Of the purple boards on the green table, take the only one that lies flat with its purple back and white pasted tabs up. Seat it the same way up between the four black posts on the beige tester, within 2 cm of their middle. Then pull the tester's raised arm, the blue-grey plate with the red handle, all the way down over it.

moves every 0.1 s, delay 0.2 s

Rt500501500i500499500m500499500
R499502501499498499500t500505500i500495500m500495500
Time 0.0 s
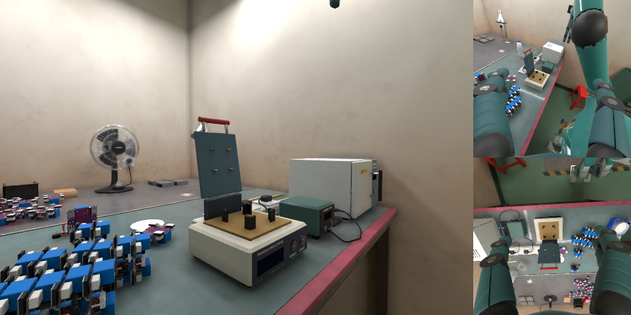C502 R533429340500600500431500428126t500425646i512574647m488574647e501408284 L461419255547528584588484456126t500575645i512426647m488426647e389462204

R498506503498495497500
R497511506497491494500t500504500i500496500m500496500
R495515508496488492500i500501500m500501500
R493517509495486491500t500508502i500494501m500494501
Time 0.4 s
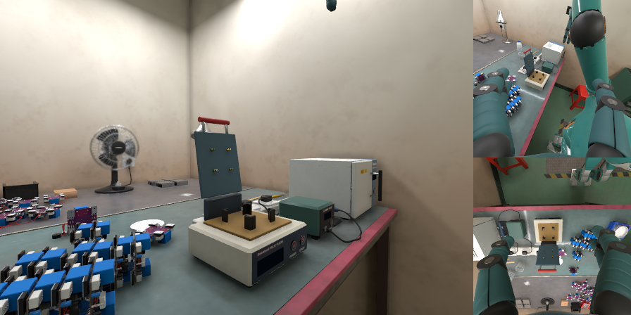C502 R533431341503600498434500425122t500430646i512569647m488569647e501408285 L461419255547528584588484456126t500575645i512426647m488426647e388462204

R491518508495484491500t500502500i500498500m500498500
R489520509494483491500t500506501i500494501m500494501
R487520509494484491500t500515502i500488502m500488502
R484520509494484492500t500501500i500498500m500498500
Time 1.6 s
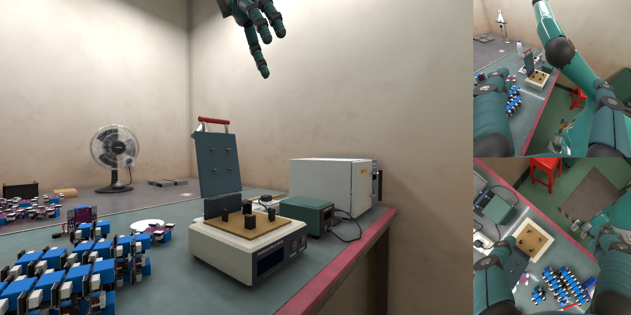C502 R513457352541590490500489401116t500433645i512566647m488566647e485425287 L461419255547528584588484456126t500575645i512426647m488426647e389462204

R467527510495482498500
R464528510495482499500
R463528511495482499500e494514505
R461531512495481500500e495514506
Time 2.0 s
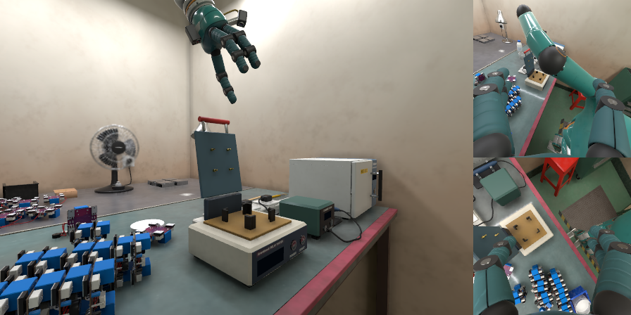C502 R500468356548588494525480405116t500433645i512566647m488566647e480433288 L461419255547528584588484456126t500575645i512426647m488426647e389462204

R461531513496482501500
R460533514497481501500
R460533514498482502500
R460535515499482503500
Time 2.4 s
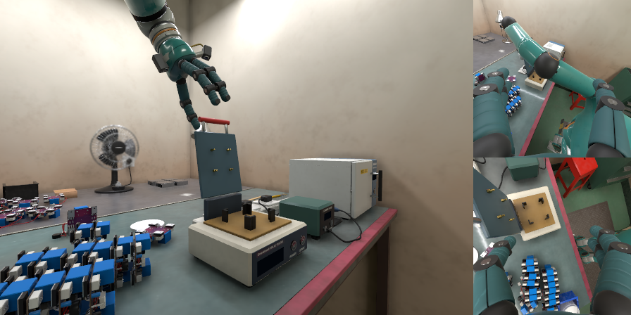C502 R483482362549587501549473417116t500433645i512566647m488566647e478440291 L461419255547528584588484456126t500575645i512426647m488426647e389462204

R461535516499482504500
R462536518500482504500
R465537519502483504500
R468539521504483505500
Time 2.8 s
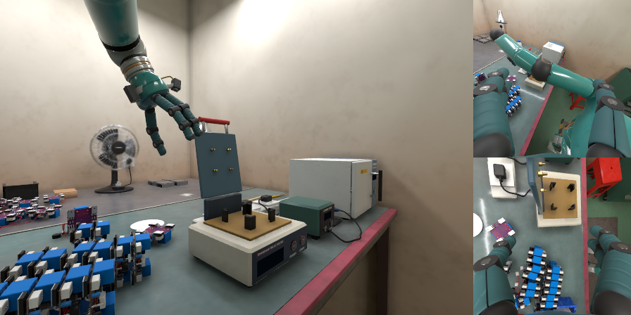C502 R466497369544589511571473435116t500433645i512566647m488566647e476449297 L461419255547528584588484456126t500575645i512426647m488426647e389462204

R471539522505483506500
R474540524506483507500
R478542526507484507500
R483542528509485507500
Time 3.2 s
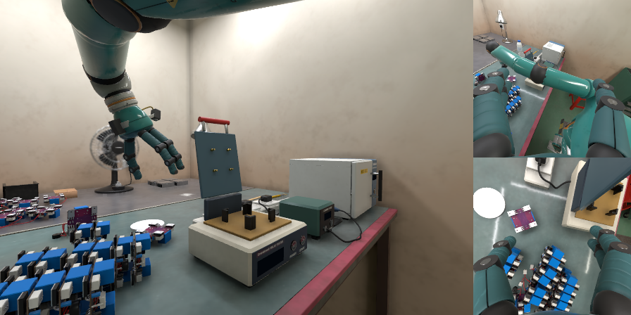C502 R453514378534591526587481454116t500432645i512566647m488566647e477459302 L461419255547528584588484456126t500575645i512426647m488426647e389462204

R489542529510485508500
R494537526510488507500
R498528520508491505500
R500516513505494503500
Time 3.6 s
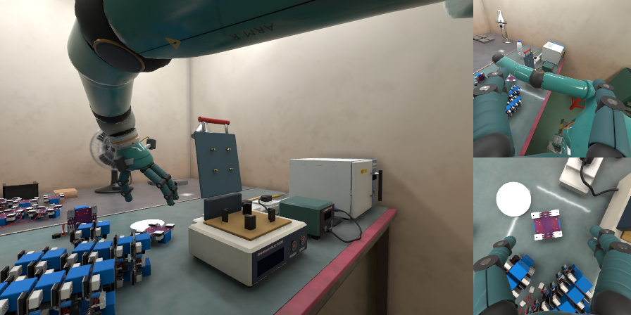C502 R446532390517589542596495473116t500432645i512566647m488566647e476469304 L461419255547528584588484456126t500575645i512426647m488426647e389462204

R501506506503498502500
hold
hold
R501502500t500501500i500499500m500499500
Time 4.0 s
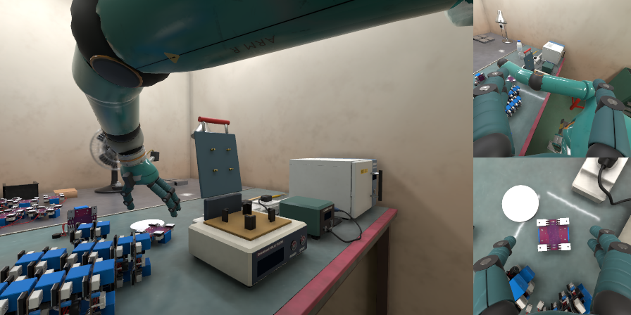C502 R445538395510587548598500479116t500432645i512566647m488566647e476473303 L461419255547528584588484456126t500575645i512426647m488426647e389462203

R501510502t500511500i500491500m500491500
R502518503500499500500t500513500i500488500m500488500
R502524505i500489500m500489500
R503526505t500506500i500489500m500489500
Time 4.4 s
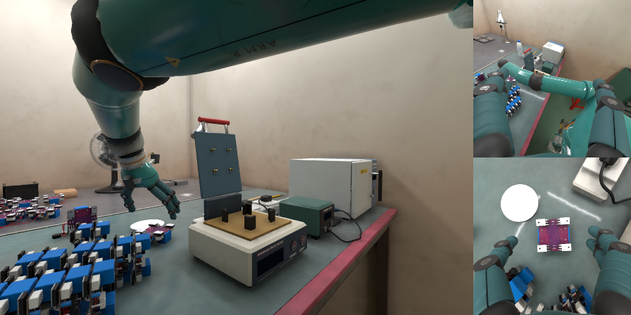C502 R446541395510587548598500479105t500439646i512561647m488561647e476474303 L461419255547528584588484456126t500575645i512426647m488426647e389462204

R502524505t500504500i500488500m500488500
R501521504t500504500i500488500m500488500
R501518503t500506500i500488500m500488500
R501514502t500508500i500488500m500488500
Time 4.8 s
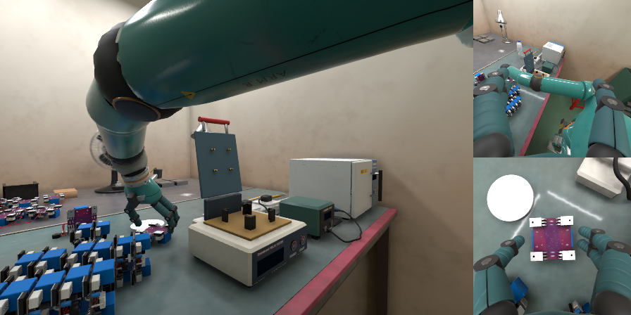C502 R446551397510587549598500480082t500447646i512547647m488547647e478481307 L461419255547528584588484456126t500575645i512426647m488426647e389462204

R500508501t500509500i500495500m500501500
Rt500501500m500498500
Rt500510500i500491499m500491499
Rt500518498i500484497m500483497
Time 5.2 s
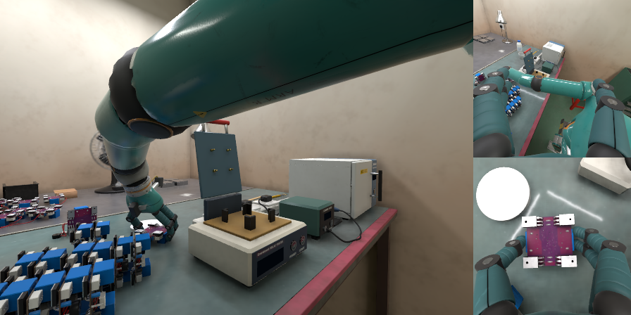C502 R447556398510587549598500480071t500452646i512539647m488541647e480485309 L461419255547528584588484456126t500575645i512426647m488426647e388462204

Rt500522498i500482497m500482497
Rt500524497i500480497m500480497
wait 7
R499500500
R499495500
R500487499
R501476498
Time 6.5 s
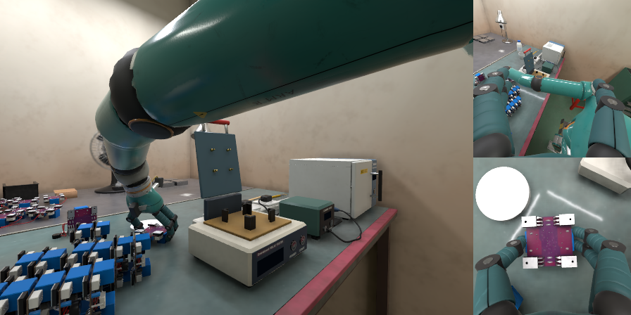C502 R447556398510587549598500480068t500453645i512538647m488538647e480485309 L461419255547528584588484456126t500575645i512426647m488426647e388462204

R502469496
R503465494
R504467493499500499500e491482484
R504473494e494487486
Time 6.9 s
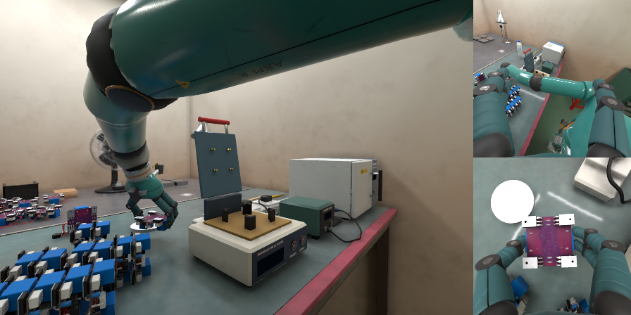C502 R447545397509587549598500480068t500453645i512538647m488538647e477478305 L461419255547528584588484456126t500575645i512426647m488426647e389462204

R503481495
R502488498
hold
hold
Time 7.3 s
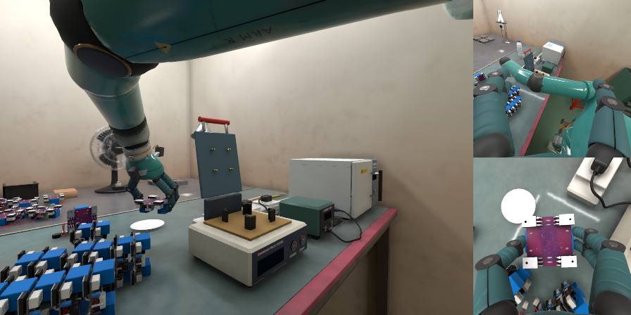C502 R449535394510587548598500480068t500453645i512538647m488538647e474471300 L461419255547528584588484456126t500575645i512426647m488426647e389462204

hold
R503493492500503500500
R506487484500507500500
R508479475500511500500
R512475470500514500500
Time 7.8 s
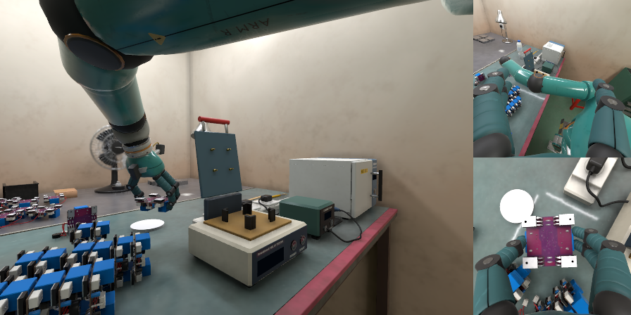C502 R450533392511587548597500477068t500453645i512538647m488538647e473470298 L461419256547528584588484456126t500575645i512426647m488426647e388462203

R515471467500516500500
R519471467500517499500
R523472468499518499500
R526474469499518500500
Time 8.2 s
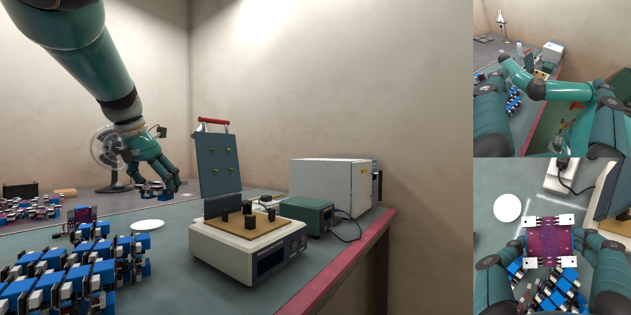C502 R456522379521587545591501458068t500453645i512538647m488538647e469464285 L461419255547528584588484456126t500575645i512426647m488426647e389462204

R531476472499518500500
R537480475499517499500e500487480
R543487482499515499500
R547494489500512499500
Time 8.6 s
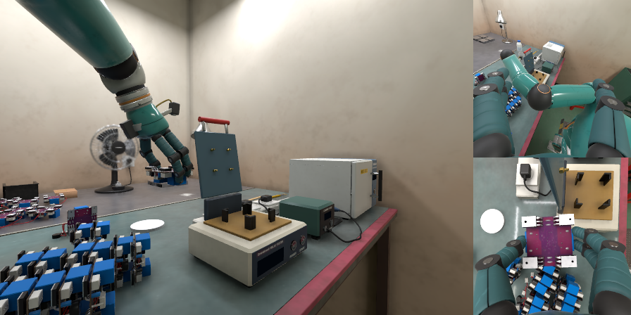C502 R468511367531587538577501436068t500453645i512538647m488538647e467459273 L461419255547528584588484456126t500575645i512426647m488426647e389462204

R547505499500507499500
R546513507
R541521513500499500500
R535524516500496500500
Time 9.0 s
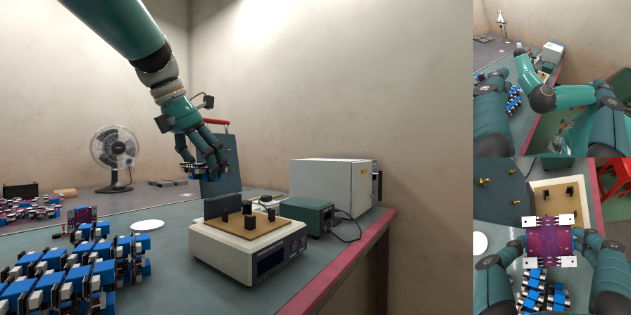C502 R488510363537587533567500426068t500453645i512538647m488538647e468456269 L461419255547528584588484456126t500575645i512426647m488426647e389463204

R525522515500495499500
R516517511500495499500e502500513
R508509506
hold
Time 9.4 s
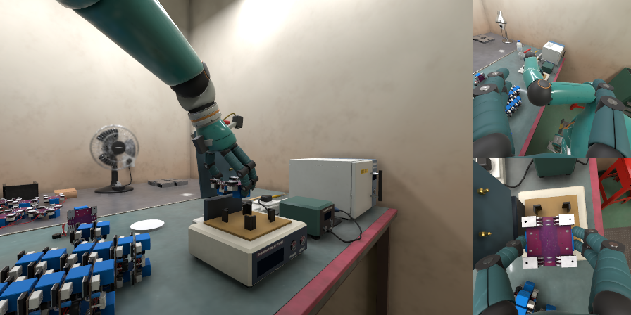C502 R501519369535587535571500429068t500453645i512538647m488538647e468457276 L461419255547528584588484456126t500575645i512426647m488426647e388462203

hold
hold
R507503504
R513507508
R516511510500499501500
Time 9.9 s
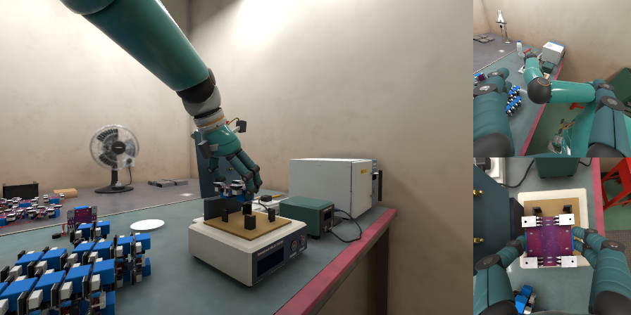C502 R502521371535587535572500430068t500453645i512538647m488538647e469457278 L461419255547528584588484456126t500575645i512426647m488426647e389462204

R515513510
R510515507
R504516503
R500515500
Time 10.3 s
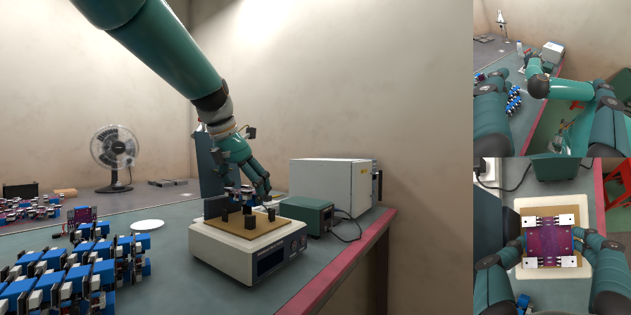C502 R508525374534587536572500431068t500453645i512538647m488538647e470457284 L461419255547528584588484456126t500575645i512426647m488426647e388462203

R500514499
R500513500
R500512500
hold
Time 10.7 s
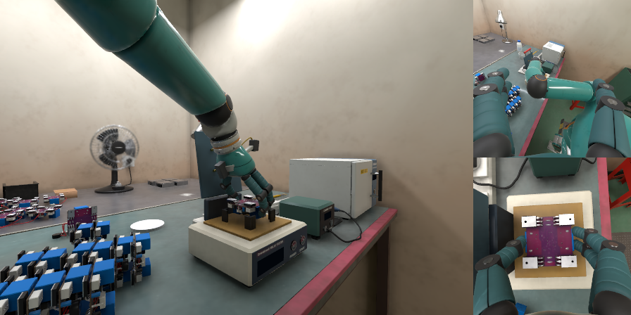C502 R509532375534587536572500431068t500453645i512538647m488538647e470460286 L461419255547528584588484456126t500575645i512426647m488426647e389462204

R500502500
hold
R500500500
Rt500518499i500485498m500486498
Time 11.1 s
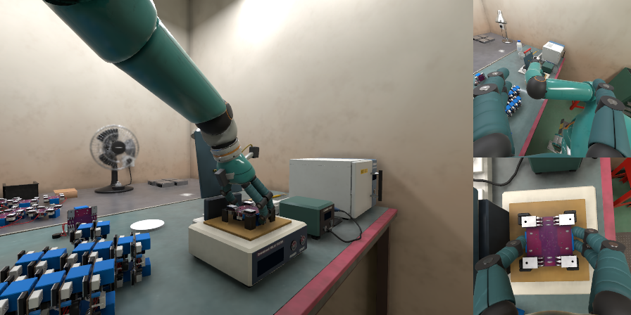C502 R509535375534587536573500431068t500453645i512538647m488538647e470462286 L461419255547528584588484456126t500575645i512426647m488426647e389462204

Rt500506500i500495500m500495500
Rt500499500i500501500m500501500
Rt500498500i500502500m500502500
Rt500497500i500503500m500503500
Rt500496500i500504500m500504500
